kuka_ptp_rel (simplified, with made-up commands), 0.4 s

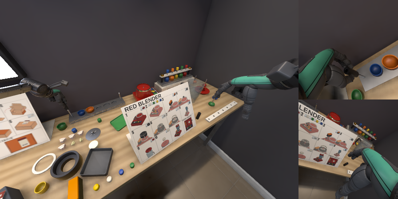R joints 18 61 16 134 73 -98 21, 380 -293 330, -1 0 -100, 97 26 0, 96, tips 15 -12 123, 23 106 124, 6 106 125, -10 40 66, -21 39 60. L joints 102 64 -120 65 77 -42 45, 589 551 147, 0 0 -100, -85 -52 0, 13, tips 14 -32 124, 24 -59 126, 6 -61 125, -10 -43 56, -22 -41 51. Torso joints 325. Base. Head 0 36. Camera 110 0 572, 78 0 -63, 0 -100 0

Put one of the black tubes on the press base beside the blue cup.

R: PTP_REL {A1 0.08, A2 0.04, A3 -0.11, A4 -0.01, A5 0.00, A6 0.02, A7 0.04}
L: PTP_REL {A1 -2.02, A2 -0.57, A3 -0.03, A4 -0.83, A5 -0.26, A6 1.80, A7 0.80}
L: GRIP(0.0)
